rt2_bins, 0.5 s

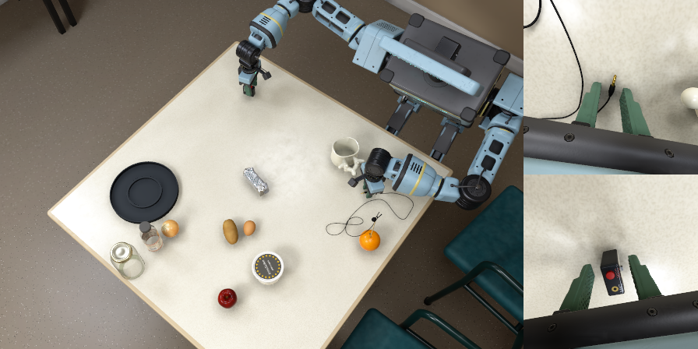R 361 -635 43, -1 1 -100, 98 19 -1, 46. L 497 -22 12, 0 -1 -100, -68 -73 0, 26. Base. Camera 1403 190 1680, -39 -30 -87, -57 82 -3

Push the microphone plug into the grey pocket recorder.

0 128 128 129 128 128 128 241 128 128 130 128 128 128 254 128 128 128
